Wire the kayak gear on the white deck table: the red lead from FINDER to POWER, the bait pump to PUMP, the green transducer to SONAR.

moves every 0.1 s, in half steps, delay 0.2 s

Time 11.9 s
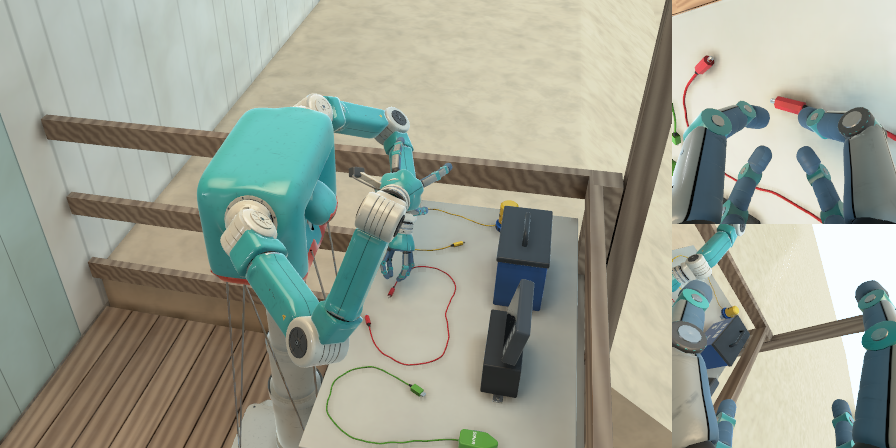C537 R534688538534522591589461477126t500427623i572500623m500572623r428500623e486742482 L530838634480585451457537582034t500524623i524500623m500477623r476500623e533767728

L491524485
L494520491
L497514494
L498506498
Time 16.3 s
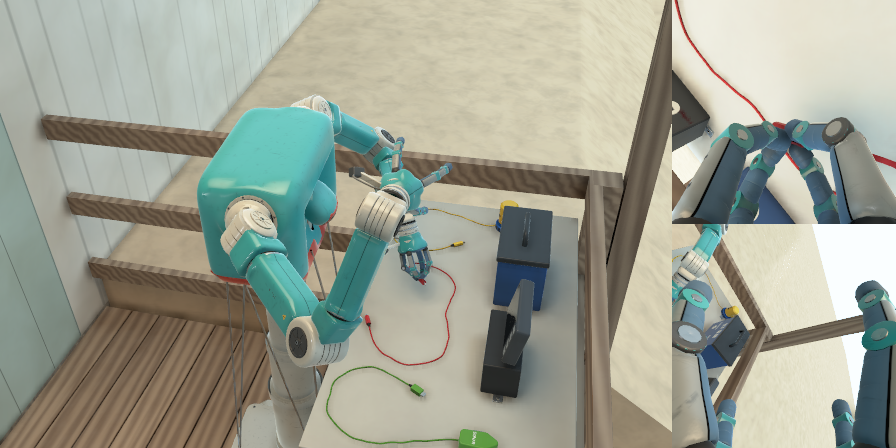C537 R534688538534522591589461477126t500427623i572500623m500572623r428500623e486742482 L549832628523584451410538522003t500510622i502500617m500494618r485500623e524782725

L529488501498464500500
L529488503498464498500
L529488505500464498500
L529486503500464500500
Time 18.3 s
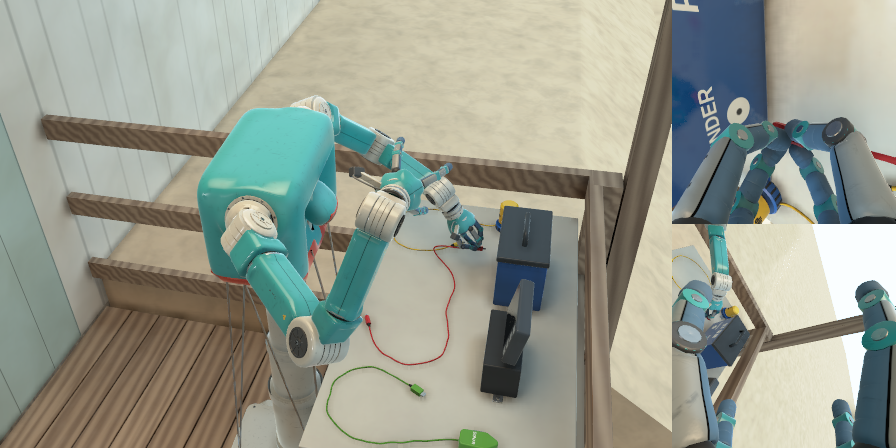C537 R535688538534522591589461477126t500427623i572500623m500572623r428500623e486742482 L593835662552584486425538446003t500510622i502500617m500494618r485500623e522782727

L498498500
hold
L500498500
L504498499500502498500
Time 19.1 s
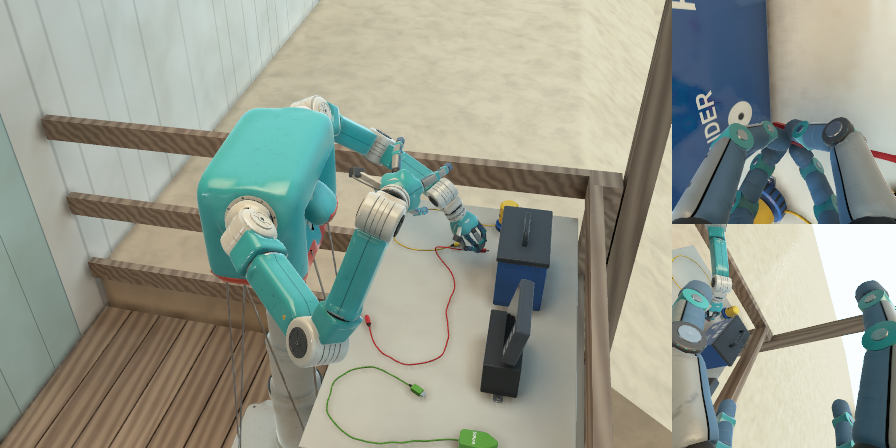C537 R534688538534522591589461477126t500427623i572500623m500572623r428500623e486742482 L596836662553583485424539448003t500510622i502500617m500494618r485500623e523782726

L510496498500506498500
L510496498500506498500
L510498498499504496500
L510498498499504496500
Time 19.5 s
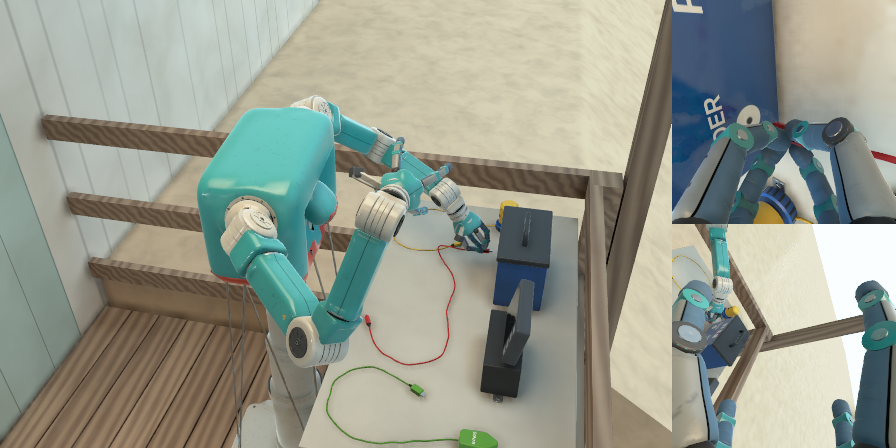C537 R534688538534522591589461477126t500427623i572500623m500572623r428500623e486742482 L598836661554582482422540452003t500510622i502500617m500494618r485500623e524782726

L508498499498506498500
L508496499
L509498496500502498500
L509498496
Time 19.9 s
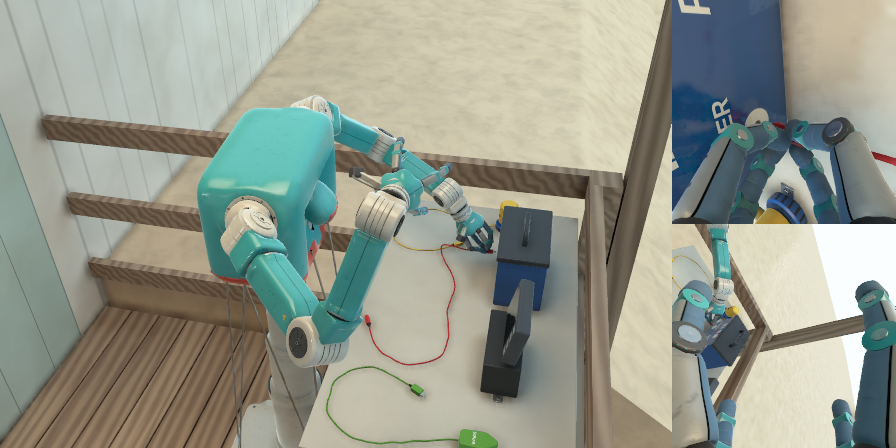C537 R534688538534522591589461477126t500427623i572500623m500572623r428500623e486742482 L600836661555581479421541454003t500510622i502500617m500494618r485500623e525781726

L509496496
L509496496
L509498496
L511496496
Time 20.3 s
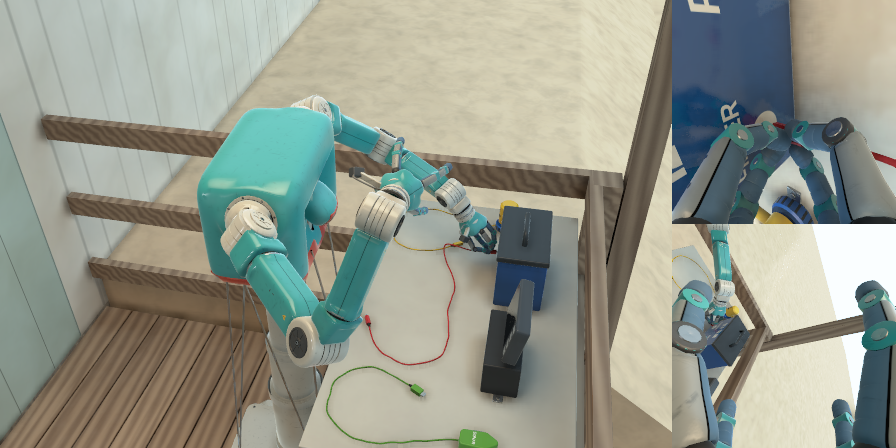C537 R534688538534522591589461477126t500427623i572500623m500572623r428500623e486742482 L603836660555581479421542454003t500510622i502500617m500494618r485500623e526781724

L513496496
L517496495
L519496495
L523496494
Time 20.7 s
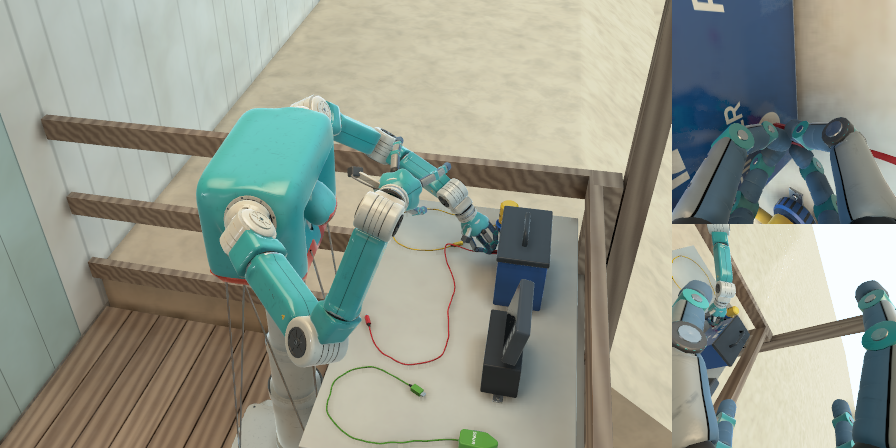C537 R534688538534522591589461477126t500427623i572500623m500572623r428500623e486742482 L604836660555581479421541454003t500510622i502500617m500494618r485500623e527780723

L525496493
hold
L502500500500500500500
L502500500500500498500
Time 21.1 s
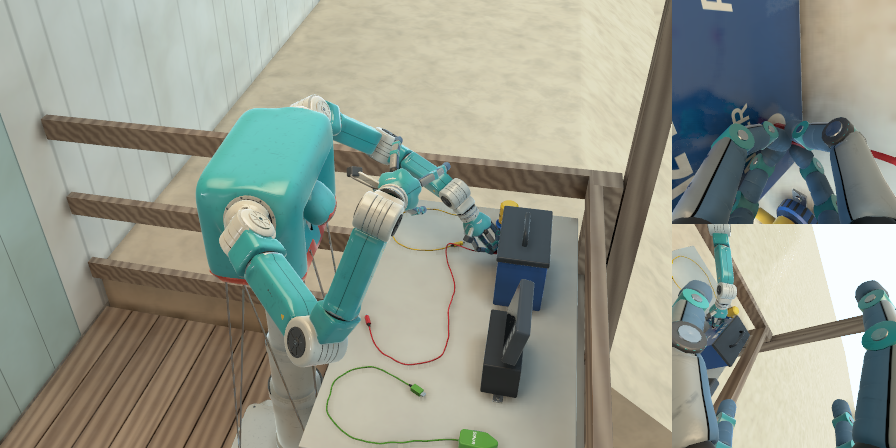C537 R533688538534522591589461477126t500427623i572500623m500572623r428500623e486742482 L605836659554581479421541454002t500510622i502500617m500494618r485500623e528780722

hold
hold
hold
hold
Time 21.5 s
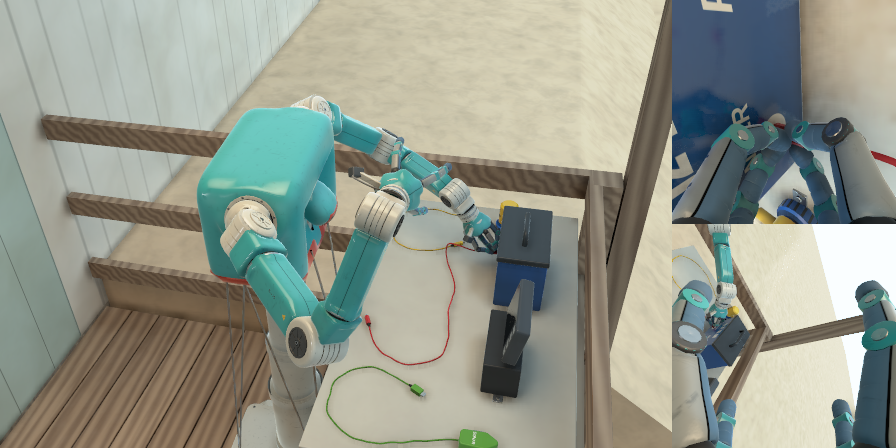C537 R534688538534522591589461477126t500427623i572500623m500572623r428500623e486742482 L605836659555581479421541455002t500510622i502500617m500494618r485500623e528780722

L506500499
L510500498
hold
hold
L506500499
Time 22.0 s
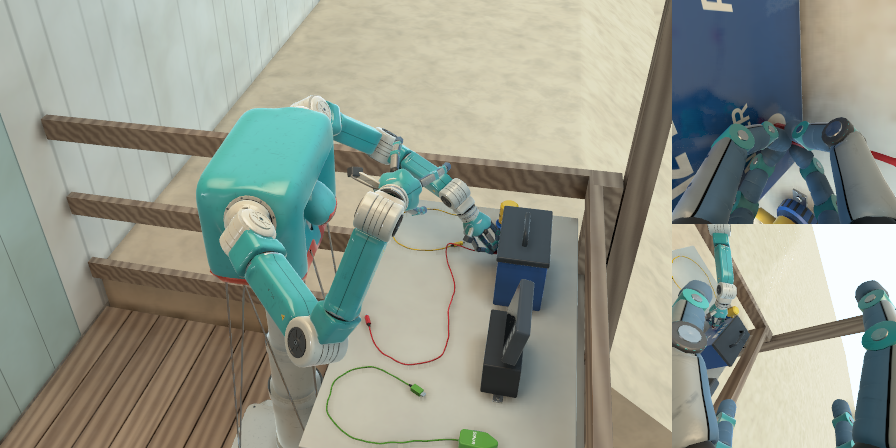C537 R534688538534522591589461477126t500427623i572500623m500572623r428500623e486742482 L605836659554581479421541455002t500510622i502500617m500494618r485500623e528780722

L502500500
L498500502
L494500503
hold
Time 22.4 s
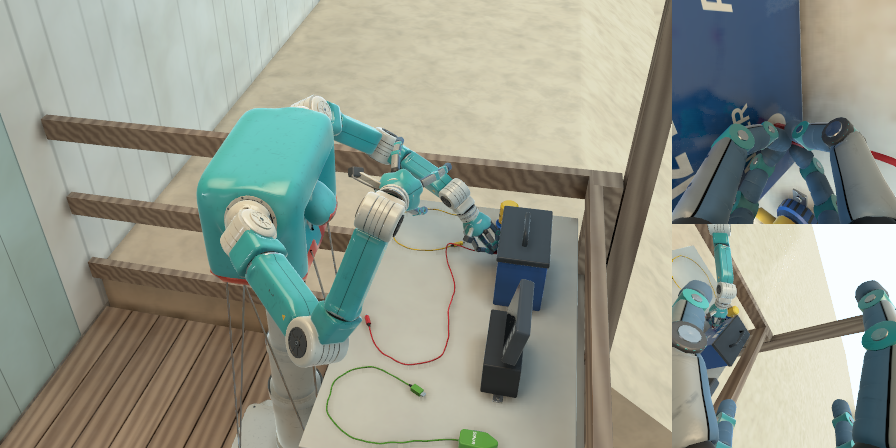C537 R534688538534522591589461477126t500427623i572500623m500572623r428500623e486742482 L605836659555581479421541455002t500510622i502500617m500494618r485500623e528780722

Lt500470474i472500469m500534465r543500457
Lt500468470i469500463m500537459r544500451
hold
R496500503t500504500i496500500m500496500r504500500 Li470500464m500536460
R494518509496498499500t500512500i488500500m500488500r512500500 Lt500476480i478500477m500528474r537500467
R491538518491496497500 Lt500496495i500500498m500505496r515500490
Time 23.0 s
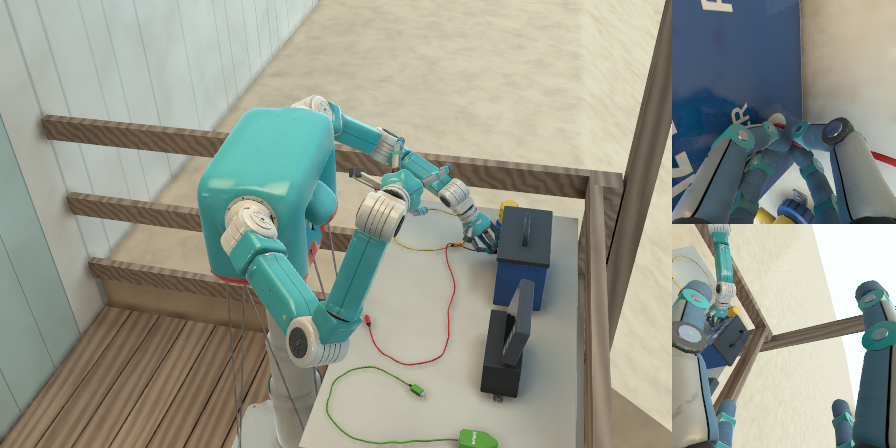C537 R535688538534522591589461477126t500427623i572500623m500572623r428500623e486742482 L605836659555581479421542454002t500510622i502500617m500494618r485500623e527780723

R488560524487494496500t500510499i490500499m500490499r510500499 Lt500512501i520500506m500485504r494500500
R485574531483492495500t500507499i490500499m500490499r510500499 Lt500514502i522500506m500483505r491500501
R484582533481490493500t500506500i489500500m500489500r511500500 L494498501t500515503r490500501
R484582535481490493500t500505500i488500500m500488500r512500500 L494496501m500487503r492500501
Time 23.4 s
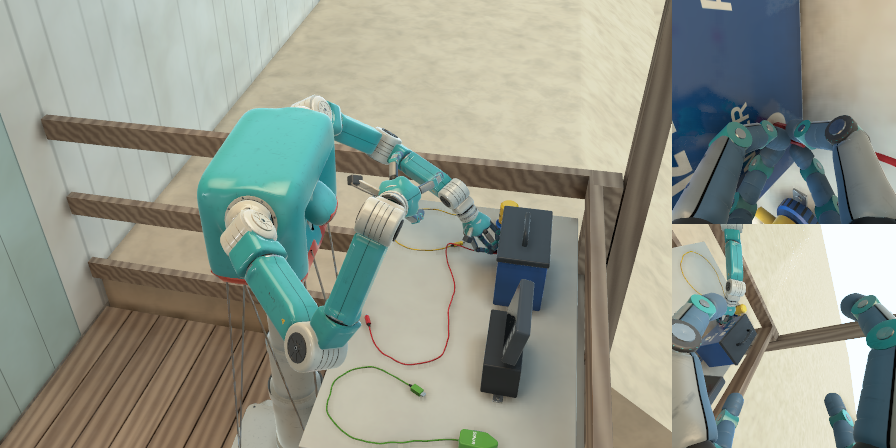C537 R533697541532527591589458482107t500440623i560500623m500560623r440500623e484747482 L605836660555581479421542454008t500513621i505500617m500491620r484500622e527780723

R484582535481488495500t500505500i487500500m500487500r512500500 L492490503t500502500m500489502r498500500
R486582533483488495500t500507500i488500500m500488500r512500500 L489486504t500498500m500490502
R486582533483490495500t500508500i488500500m500488500r512500500 L481480507m500493501r502500500
R484582533483490495500t500509500i488500500m500488500r512500500 L474472513m500499500
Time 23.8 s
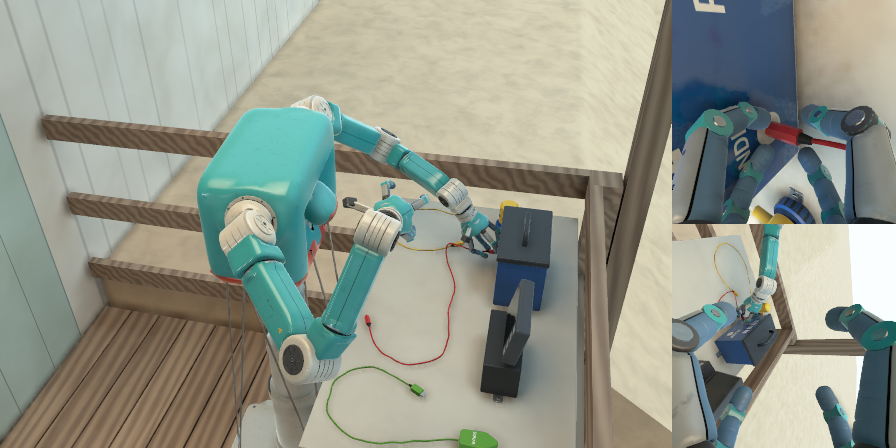C537 R530716549526539588588453495086t500447623i547500623m500547623r453500623e481756483 L603836660555581479421541454035t500527623i523500623m500478623r474500623e527780724

R484582533483488495500t500509500i488500500m500488500r512500500 L465460522m500503499
R484582535483488495500t500512500i488500500m500488500r512500500 L461448533500500502500m500504499
R484580533483488495500t500512500i495500500m500495500r505500500 L462442547503500508500
R484582533483486497500t500512500i495500500m500495500r505500500 L463438557504500511500m500502500
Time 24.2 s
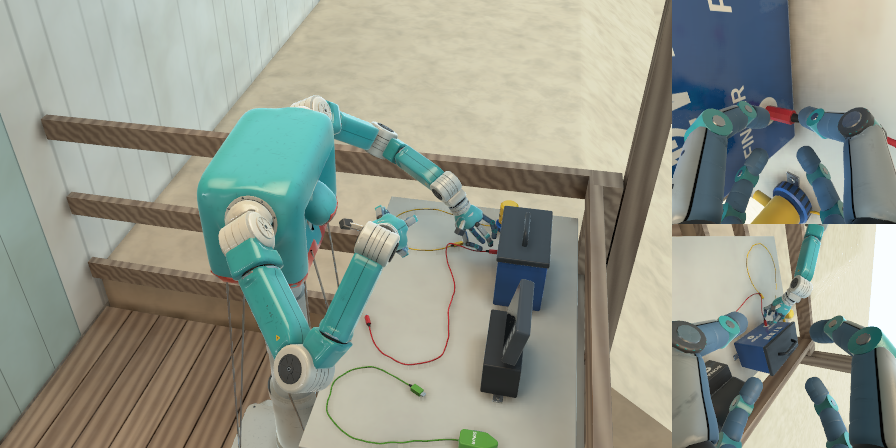C537 R527736556520549585586450509062t500457623i533500623m500533623r467500623e477765485 L598830663555581479421542455038t500524623i524500623m500473624r476500623e524778730

R486582533483486497500t500511500i497500500m500497500r504500500 L472442560504500513500
R486582533483488495500t500509497i483500494m500483494r517500494e489534518 L483454554504500511500
R486582535483486497500t500502500i498500500m500498500r502500500e491534520 L492464544504500509500
R486582535483486497500t500508498i489500496m500489496r511500496e493530519 L493476532
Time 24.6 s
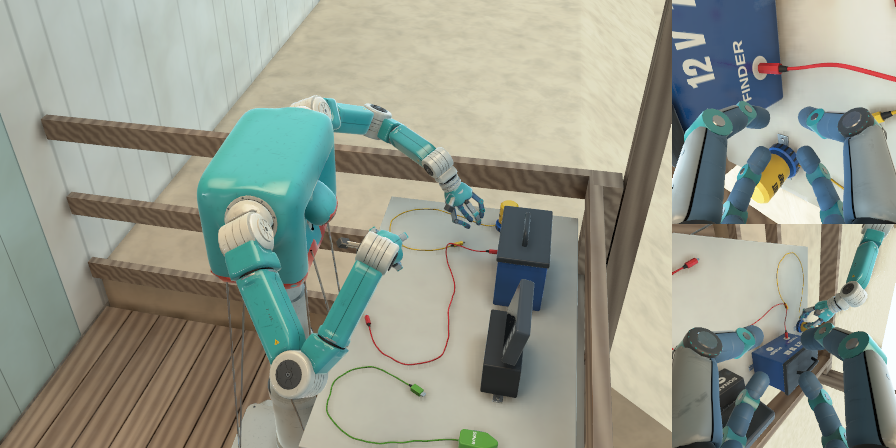C537 R523755563514559579583449524041t500472623i526500623m500526623r474500623e474772488 L591817674549585481418537455035t500524623i524500623m500476623r476500623e521767742

R486582533483486497500t500519492i478500487m500478487r522500487e493530519 L497486517
R484580533485486497500t500501500i501500500m500501500r499500500 L499496504500500502500
R486582535485486497500t500493503i512500505m500512505r488500505
R488582535486486499500
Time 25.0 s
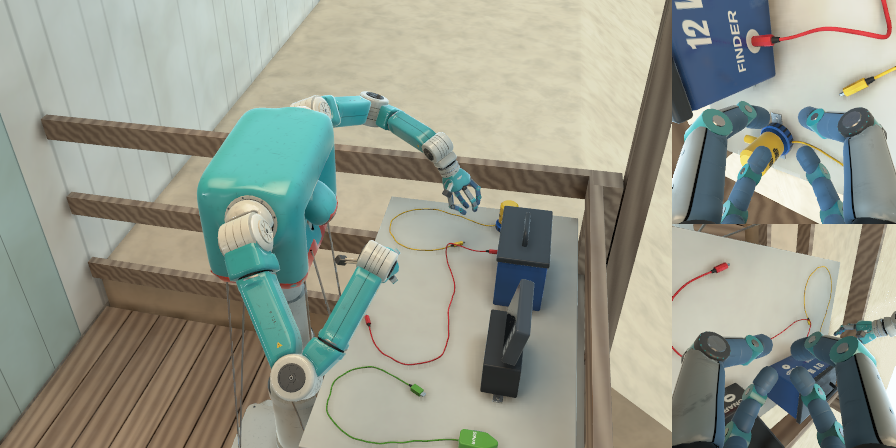C537 R520774571507569572578451539015t500483620i512500618m500512618r488500618e472780493 L589812682545588482417534456034t500524623i524500623m500476623r476500623e519760746

R486580535486486499500
R484580535486484499500
R486582535486484499500
R488582535487486498500
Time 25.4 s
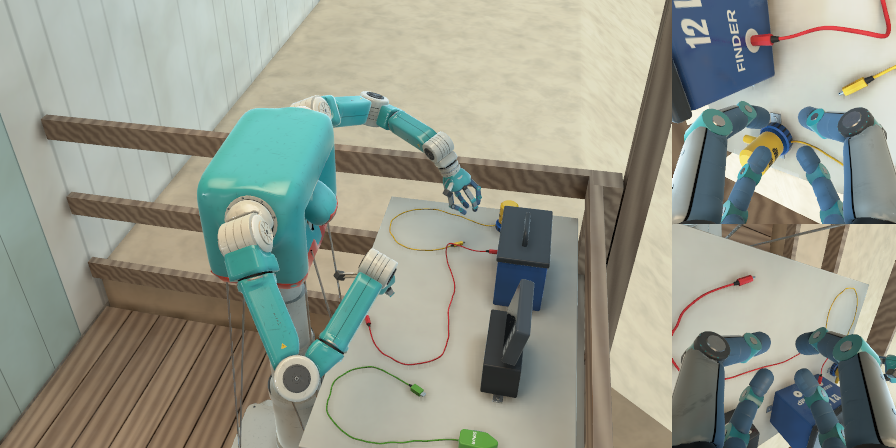C537 R517793578501576565572455553032t500477623i522500623m500522623r478500623e472786497 L589812682544588483417533456034t500524623i524500623m500476623r476500623e520760746

R486582537487488498500e496530533
R486580537490490500500e494530536
R488572535494492499500e491526532
R491562530496494499500
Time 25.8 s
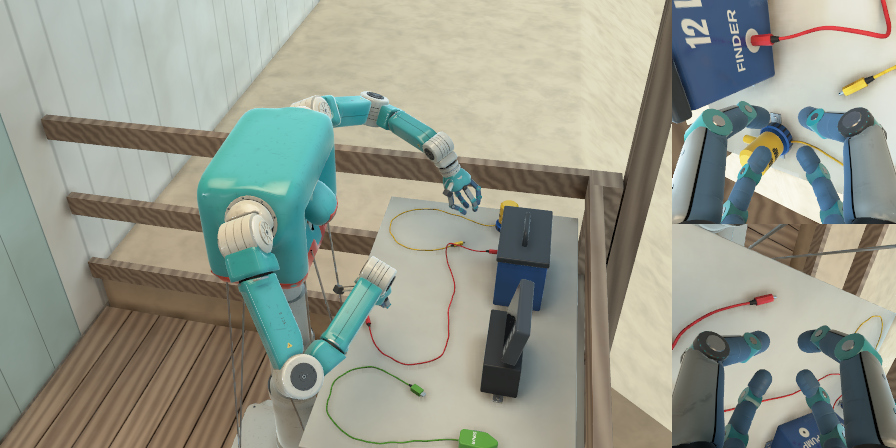C537 R514812586495583556564460565034t500476623i523500623m500523623r477500623e472791504 L589812682544588483417533456034t500524623i524500623m500476623r476500623e520760746

R492546524
R495530517
R497514509
R498502502
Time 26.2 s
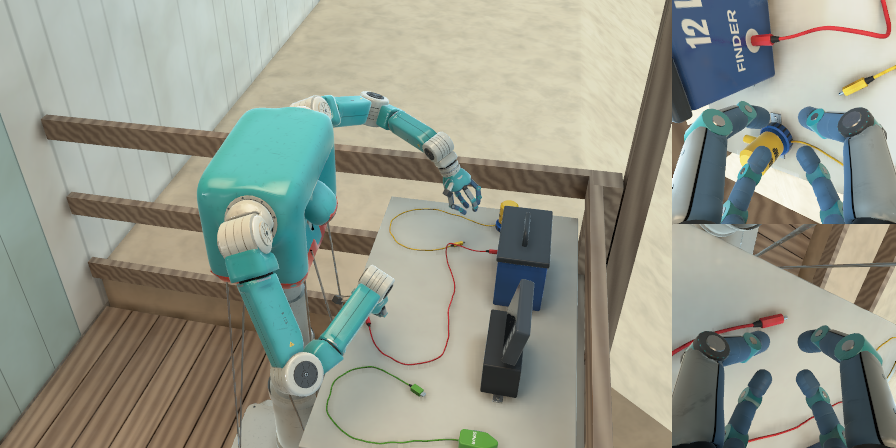C537 R512827592492585553561462570034t500476623i523500623m500523623r477500623e470796510 L589812682544588483417533456034t500524623i524500623m500476623r476500623e520760746

hold
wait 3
R498496498
hold
R498496500
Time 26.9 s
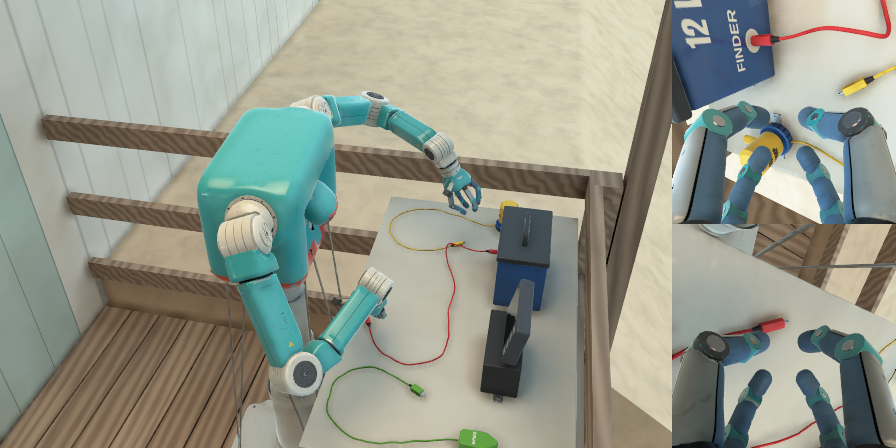C537 R512829594492585553561462569034t500476623i523500623m500523623r477500623e469797511 L589812682544588483417533456034t500524623i524500623m500476623r476500623e520760746

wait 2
R502520510
R502544522
R501552526
R499546527498500500500
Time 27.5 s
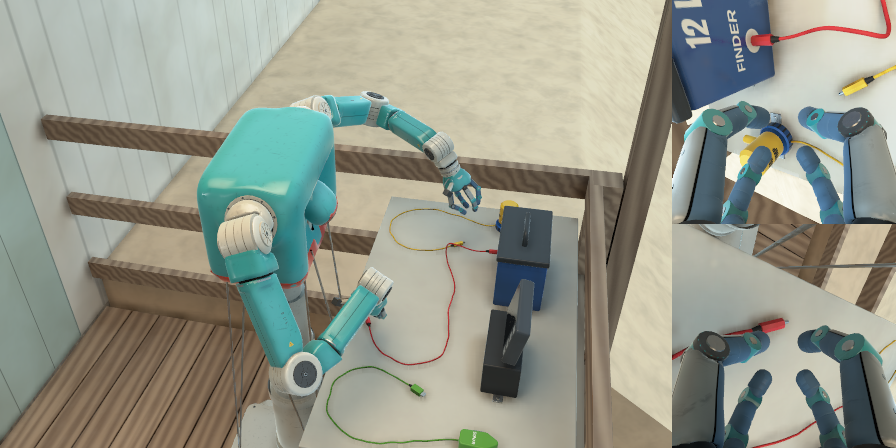C537 R512831594492585553561462570034t500476623i523500623m500523623r477500623e469797512 L589812682544588483417533456034t500524623i524500623m500476623r476500623e520760746

R498538523
R497528517
R498520511
R499514506
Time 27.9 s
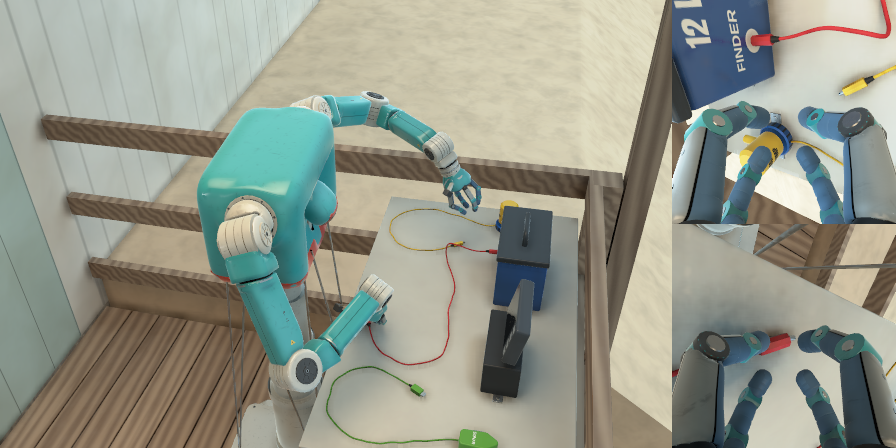C537 R512841600492585552561463570034t500476623i523500623m500523623r477500623e469800517 L589812682544588483417533456034t500524623i524500623m500476623r476500623e520760746

R499506504
hold
hold
R496502501t500507501i491500500m500491500r509500500
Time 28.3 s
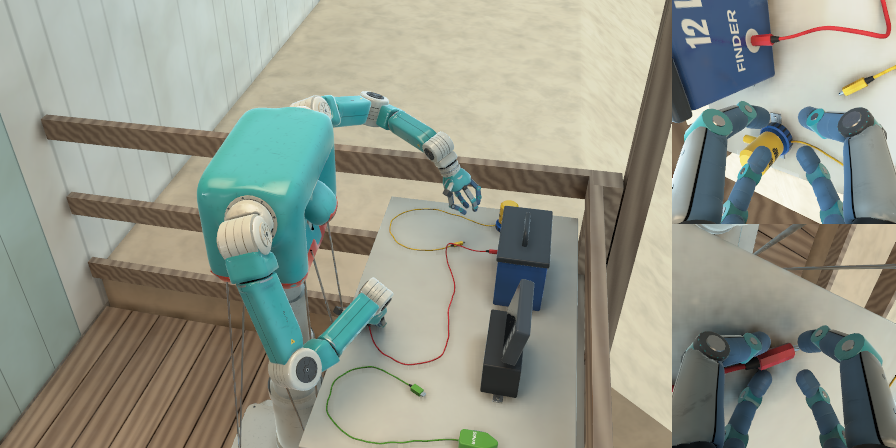C537 R512845601492585552561463570033t500477623i523500623m500523623r477500623e468801519 L589812682544588483417533456034t500524623i524500623m500476623r476500623e520760746

R496506501t500511501i488500500m500488500r512500500
Rt500511501i488500500m500488500r512500500
Rt500506496i489500494m500489494r511500494
Rt500519485i472500478m500472478r530500477
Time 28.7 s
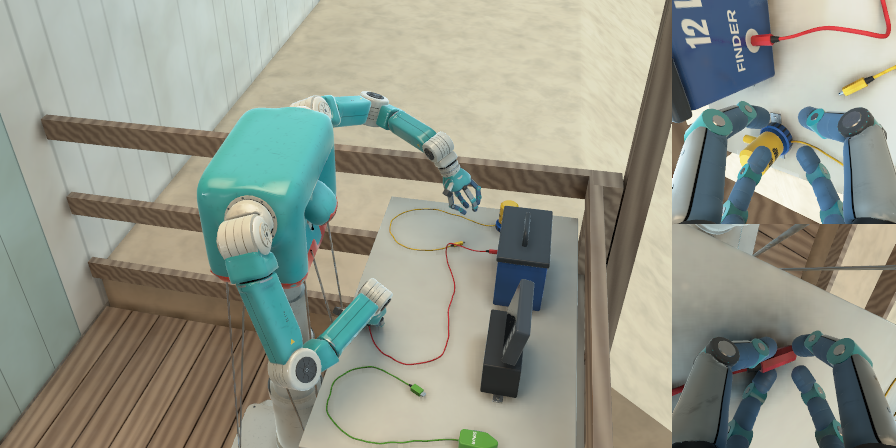C537 R511845601492585552561463570018t500484624i516500624m500516624r483500624e468801519 L589812682544588483417533456034t500524623i524500623m500476623r476500623e520760746

R498502500t500530472i464500460m500464460r541500456
Rt500532471i467500462m500467462r542500453
Rt500530473i469500466m500469467r541500455
Rt500525481i473500475m500474476r538500464
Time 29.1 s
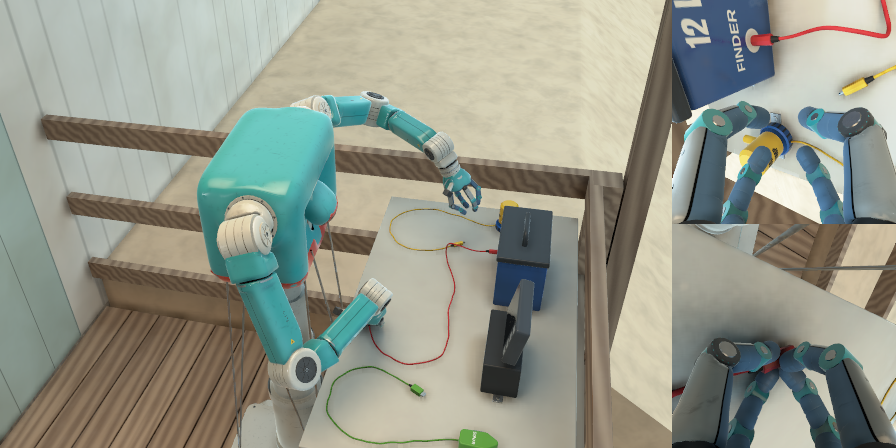C537 R511846601492585552561463570003t500488620i505500616m500504616r486500622e468801519 L589812682544588483417533456034t500524623i524500623m500476623r476500623e520760746

Rt500523482i475500477m500475478r536500466
R498494498t500526479i472500472m500472473r539500460
R498488500t500528475i469500467m500470468r541500454
R500476500t500525480i473500474m500473475r538500463
R500468500t500520486i478500482m500479483r533500472
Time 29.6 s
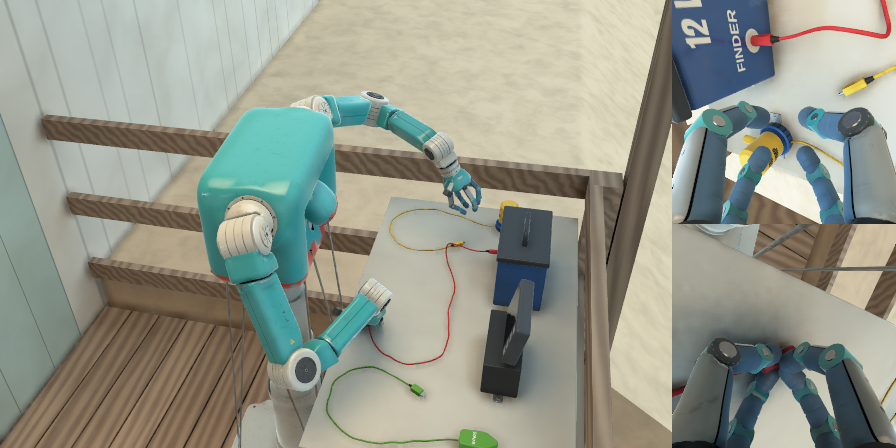C537 R511845601492585552561463570003t500488620i505500616m500504616r486500622e468801518 L589812682544588483417533456034t500524623i524500623m500476623r476500623e520760746

R500466500
R500470500
R498482500
hold
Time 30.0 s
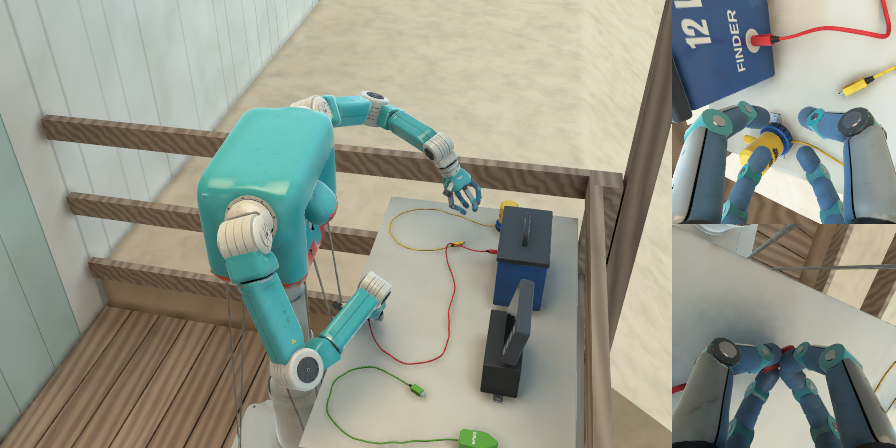C537 R511840601492585552561463570003t500488620i505500616m500504616r486500622e469800518 L589812682544588483417533456034t500524623i524500623m500476623r476500623e520760746

hold
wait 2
R506496499500508500500
R511494496500516500500
R515494495500524500500
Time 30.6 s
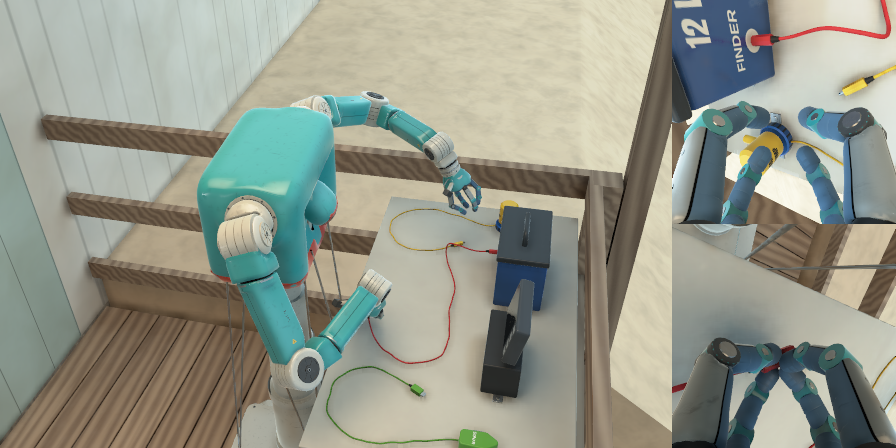C537 R511838601492585552561463570003t500488620i505500616m500504616r486500622e470800517 L589812682544588483417533456034t500524623i524500623m500476623r476500623e520760746

R519494493500530500500
R523492492500534500500
R523492492500536500500
R523492492500536500500
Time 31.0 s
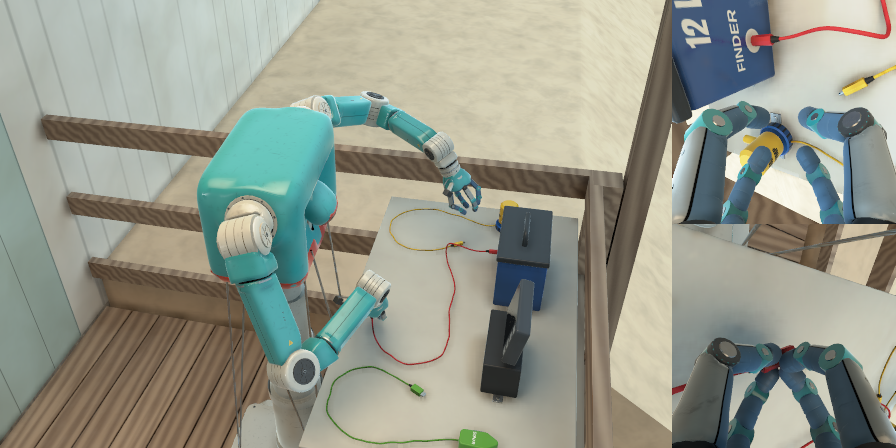C537 R515837600501585553572463558003t500488620i505500616m500504616r486500622e467801518 L589812682544588483417533456034t500524623i524500623m500476623r476500623e520760746

R523492492500536500500e475516519
R523492492500536500500
R521492492500538500500
R523492492500536498500
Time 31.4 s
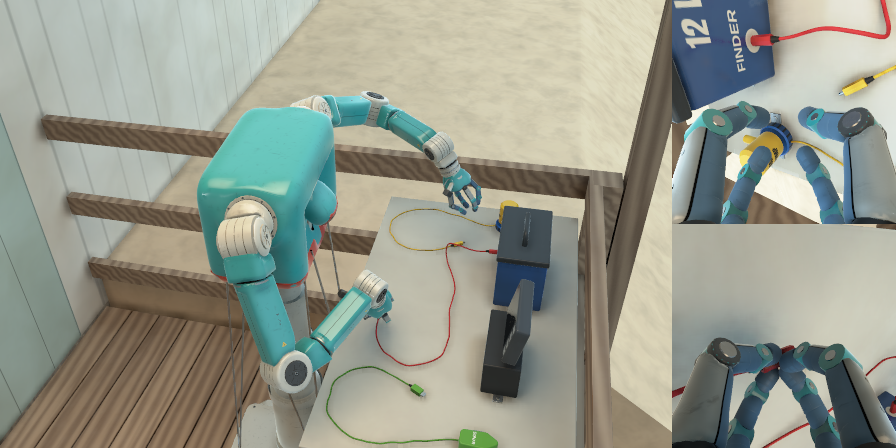C537 R521836598515585551585463536003t500488620i505500616m500504616r486500622e462804520 L589812682544588483417533456034t500524623i524500623m500476623r476500623e520760746

R523492492500536500500
R523492492500536500500
R523492492500536500500
R523492490500536500500
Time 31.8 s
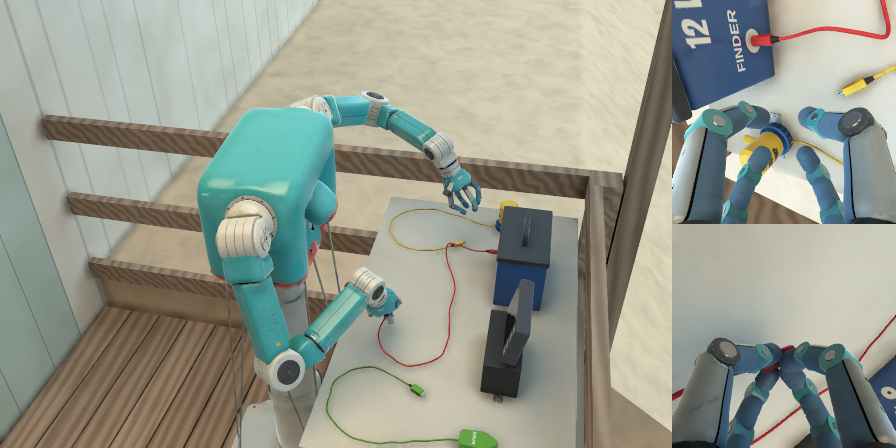C537 R526834596529585545592463511003t500488620i505500616m500504616r486500622e458807525 L589812682544588483417533456034t500524623i524500623m500476623r476500623e520760746

R523490490500536500500
R521490492498536500500
R521492492498536500500
R523492490500536500500
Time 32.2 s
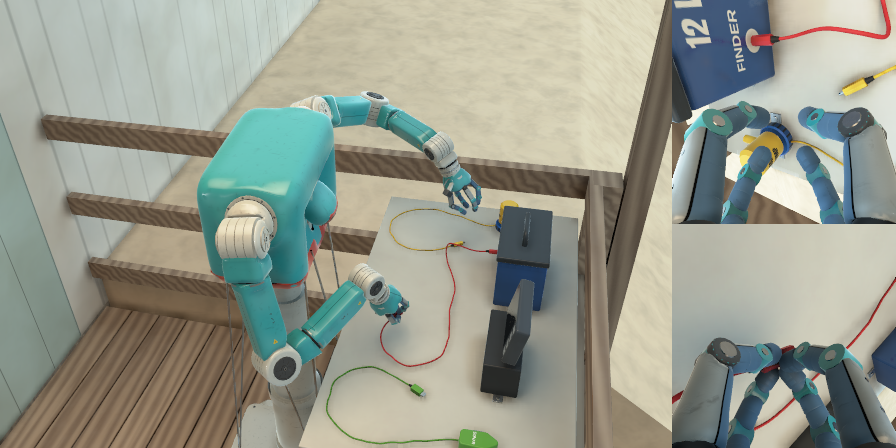C537 R532833594540584536592463485003t500488620i505500616m500504616r486500622e456809532 L589812682544588483417533456034t500524623i524500623m500476623r476500623e520760746

R523492490500536498500
R523492490500536498500
R523492490500536500500
R523492490500536500500
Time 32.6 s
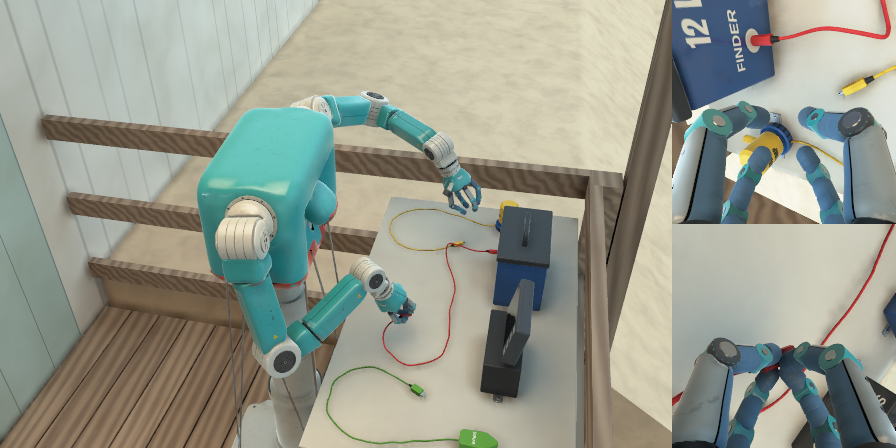C537 R538831592549584523584462461003t500488620i505500616m500504616r486500622e456810540 L589812682544588483417533456034t500524623i524500623m500476623r476500623e520760746

R523492490498536500500
R523490490498536500500
R524490488500536500500
R528490485500536500500
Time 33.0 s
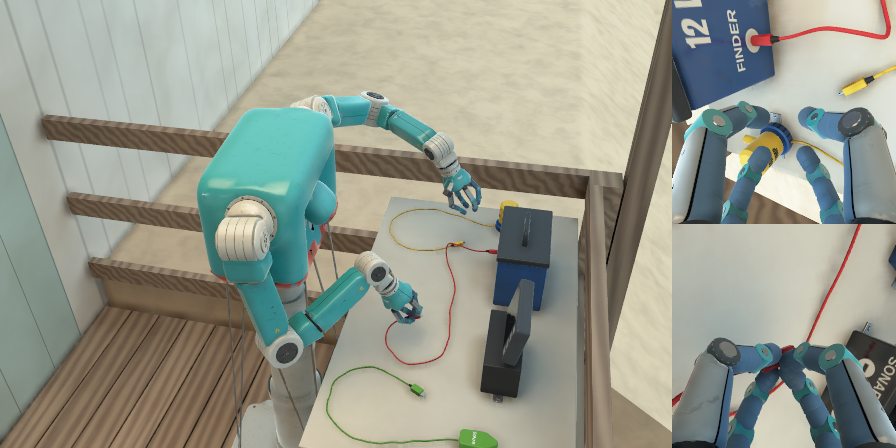C537 R543830589553584509570462440003t500488620i505500616m500504616r486500622e457811549 L589812682544588483417533456034t500524623i524500623m500476623r476500623e520760746

R533488482500536500500
R544482472500532500500
R555480456498528500500
R558480437498516500500e549486481
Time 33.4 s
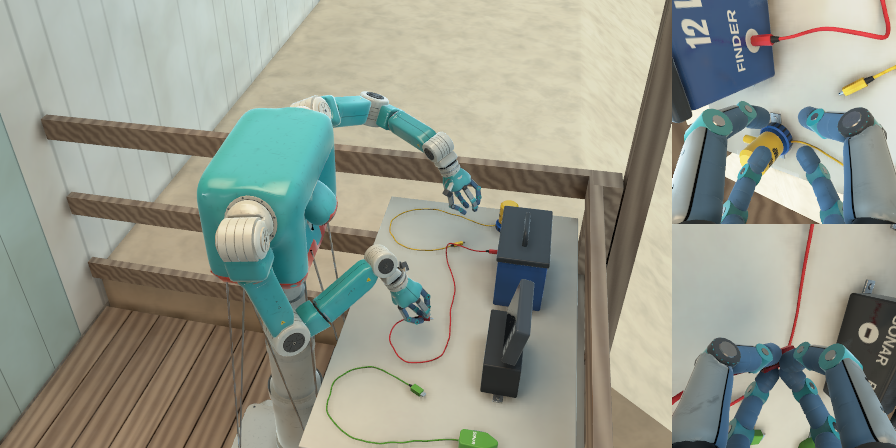C537 R550828586554584494551462423003t500488620i505500616m500504616r486500622e462810557 L589812682544588483417533456034t500524623i524500623m500476623r476500623e520760746

R551484422
R533500409
R516518408500500498500
R510536429 L498496500
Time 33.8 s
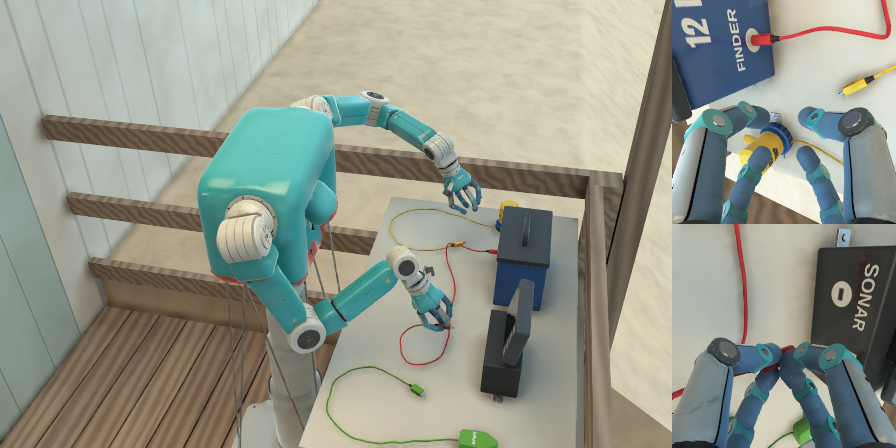C537 R562824572552584486540462417003t500488620i505500616m500504616r486500622e472807554 L590812682544588483417533456034t500524623i524500623m500476623r476500623e520760746

R514544451
R517538473
R516526485
R508510497
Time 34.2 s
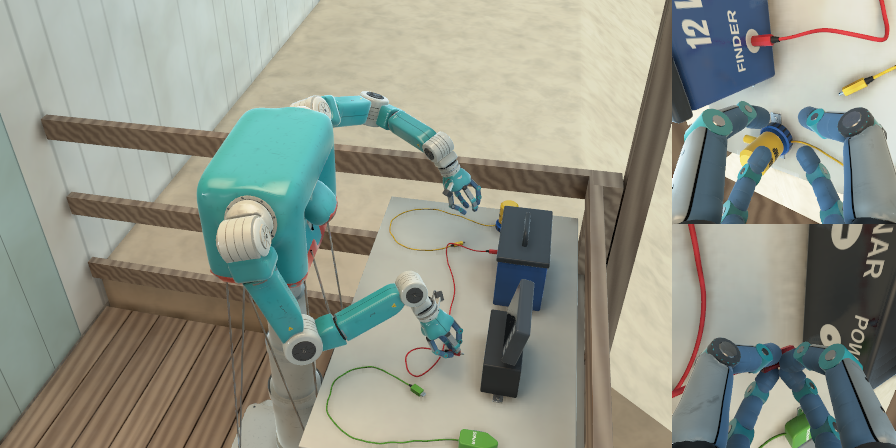C537 R566831556552584486540462417003t500488620i505500616m500504616r486500622e470807546 L589812681544588483417533456034t500524623i524500623m500476623r476500623e520760746

R502500500
hold
hold
hold
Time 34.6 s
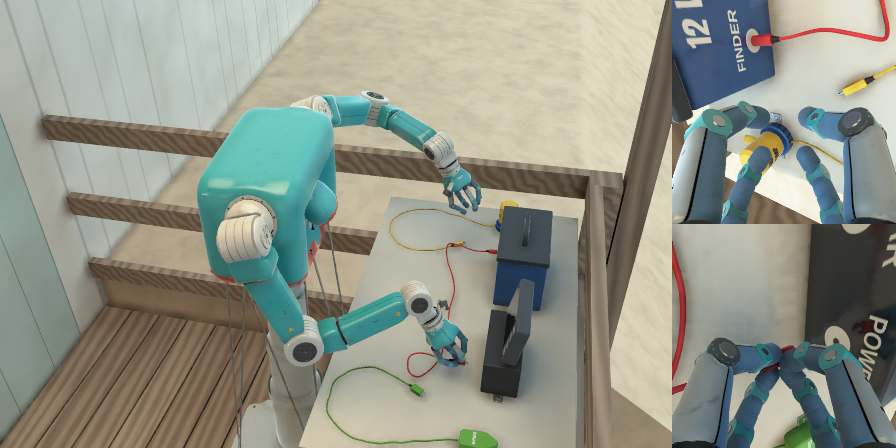C537 R568835554553584486540461417003t500488620i505500616m500504616r486500622e471807545 L589812682544588483417533456034t500524623i524500623m500476623r476500623e520760746

R502496500
R508496499502498502500r534501471
R510496498
R509496496500498502500
R509494496
R509494496500500502500
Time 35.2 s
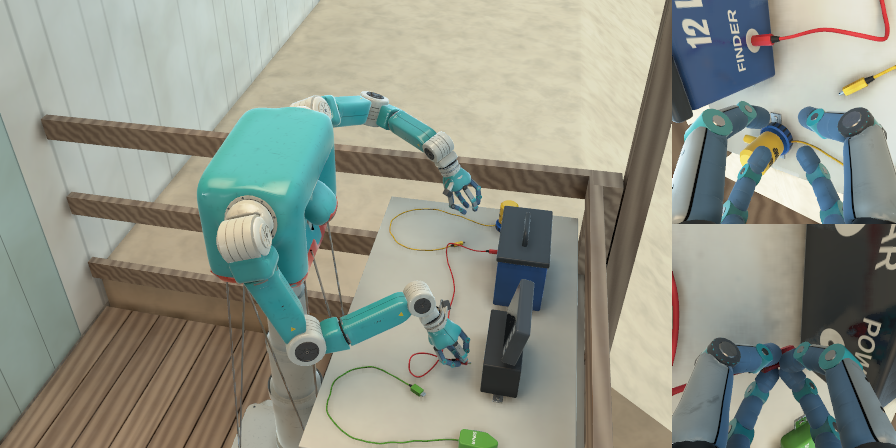C537 R570835554552584488541462417003t500488620i505500616m500504616r486500622e473806545 L590812682544588483417533456034t500524623i524500623m500476623r476500623e520760746

R510494498500498502500
R510496498500498502500
R509496496
R508494497500498502500
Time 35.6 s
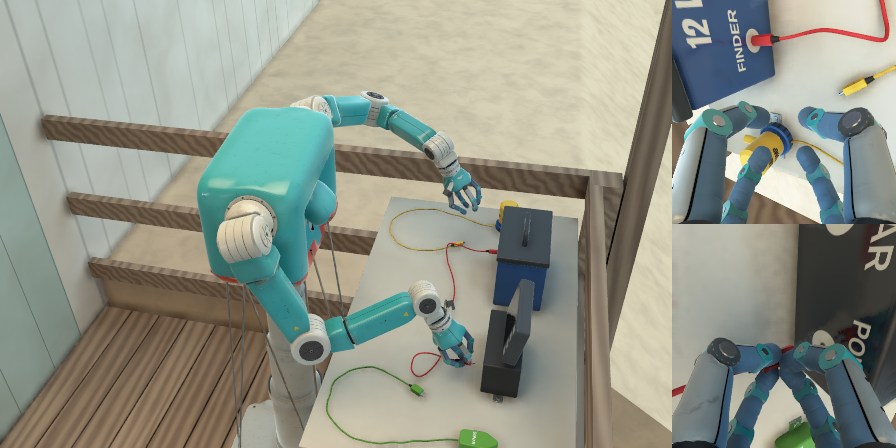C537 R572834553551585488543463417003t500488620i505500616m500504616r486500622e476805544 L590812682544588483417533456034t500524623i524500623m500476623r476500623e520760746

R508494499
R510496498
R510496498502500502500
R509496496
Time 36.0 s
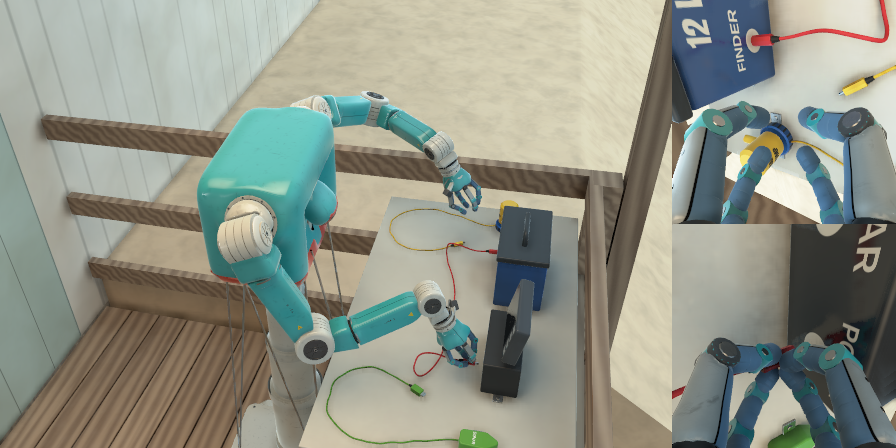C537 R574834552550586489544464418003t500488620i505500616m500504616r486500622e478804544 L589812682544588483417533456034t500524623i524500623m500476623r476500623e520760746

R509498496500500500500
R510498498
R510498498i477500480m500478481r535501469
R513496496t500524482i474500475m500474476r538501463
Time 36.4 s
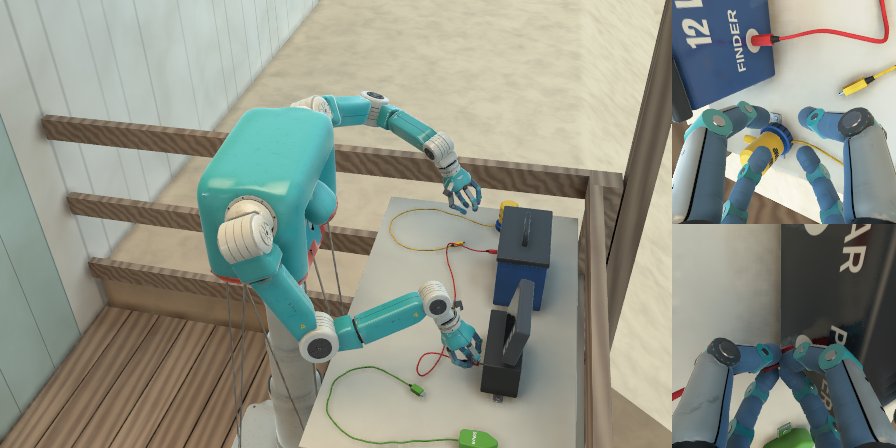C537 R577834552549587490544465417003t500488620i505500616m500504616r486500622e481803544 L590812682544588483417533456034t500524623i524500623m500476623r476500623e520760746

R517498495t500527478i471500470m500471471r540501457
R521498494t500528474i469500466m500470467r541500454
R525498493t500528475r541500455
R502500500500500500500
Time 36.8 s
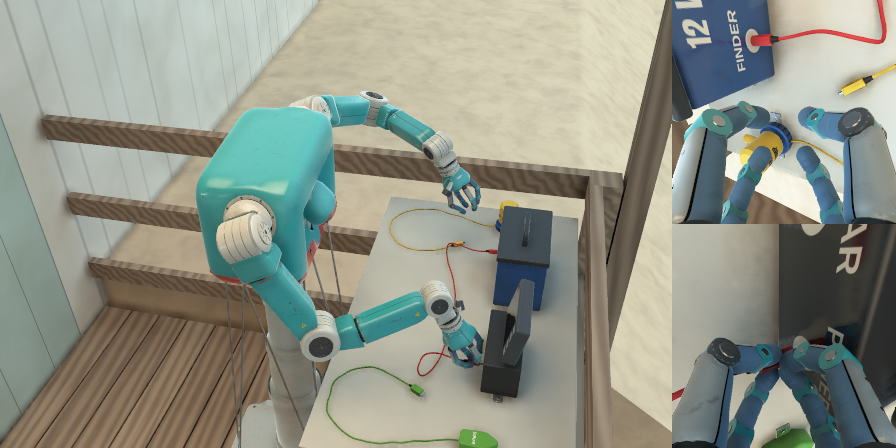C537 R577834552548587490544466417003t500488620i505500616m500504616r486500622e482802544 L589812682545588483417534456034t500524623i524500623m500476623r476500623e520760746

R500500500500500498500m500470468
hold
hold
hold
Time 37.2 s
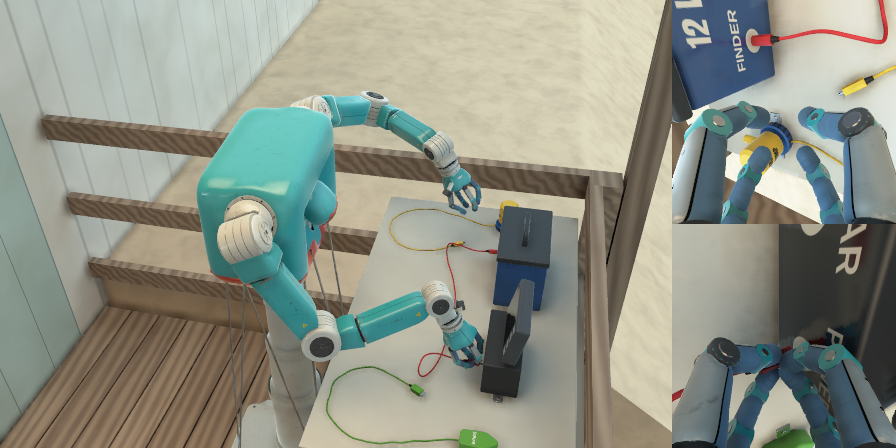C537 R578834552547587490545466417003t500488620i505500616m500504616r486500622e482802544 L590812681544588483417533456034t500524623i524500623m500476623r476500623e520760746

hold
hold
hold
hold
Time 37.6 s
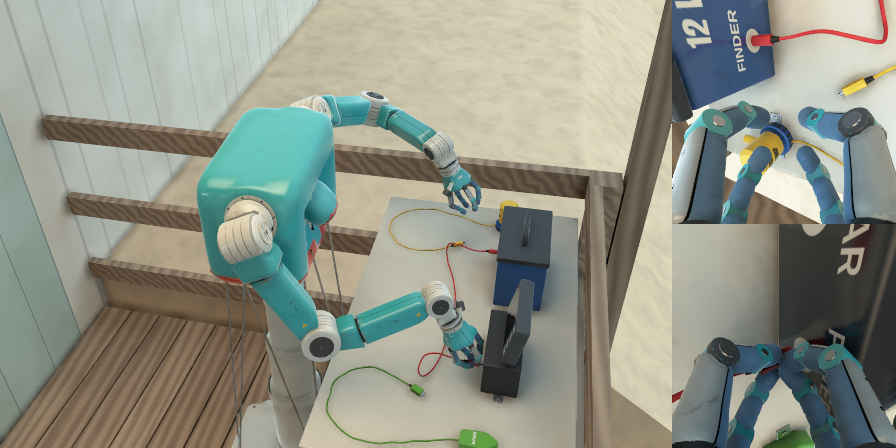C537 R578834552548587490545466417003t500488620i505500616m500504616r486500622e482802544 L589812682544588483417533456034t500524623i524500623m500476623r476500623e520760746

R502494498500500498500
R498494500499500496500
R494496501
R492496501
R496496499497504492500t500524481i473500475m500474476r538500464
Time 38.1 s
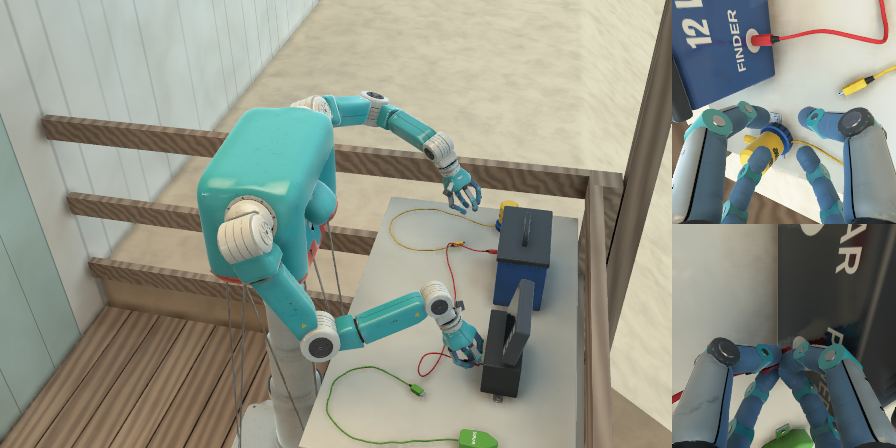C537 R577834552549586489544465417003t500488620i505500616m500504616r486500622e481803544 L589812682544588483417533456034t500524623i524500623m500476623r476500623e520760746

R502494498496508487500t500520486i478500482m500479483r533500472
R506494499498508490500
R508496499499504496500
R509496496t500522484i476500479m500477480r535500470
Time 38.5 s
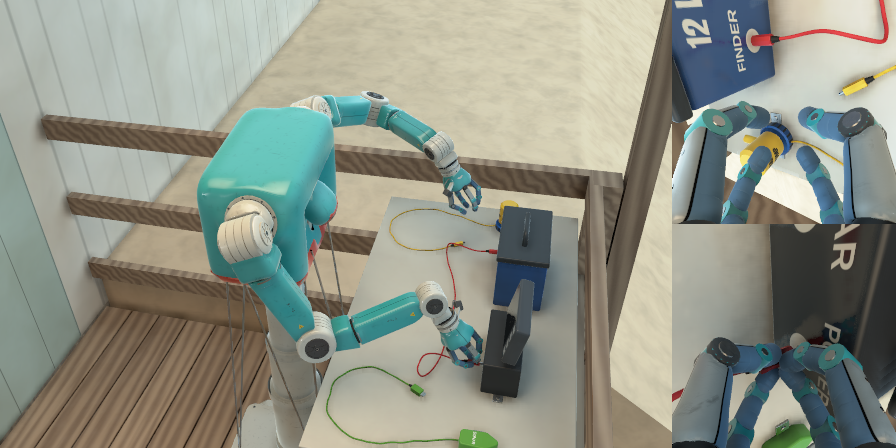C537 R577833552553584487540461417003t500488620i505500616m500504616r486500622e479804544 L589812682544588483417533456034t500524623i524500623m500476623r476500623e520760746

R511496496t500525481i473500474m500474475r538500464
R515496495t500528477i470500469m500471470r540500458
R517496493t500529475i469500466m500470467r541500455
R519496493
